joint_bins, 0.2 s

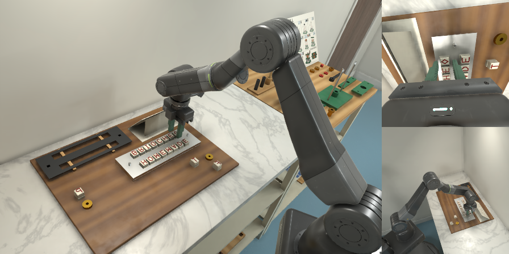R joints 21 56 67 0 57 -84, 603 -274 876, 0 0 -100, -89 45 0, 35. Torso joints 478. Base. Camera 353 530 1588, 18 -76 -63, -93 -34 14

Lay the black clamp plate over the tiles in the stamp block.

115 125 130 128 130 141 81 128 128 128 128
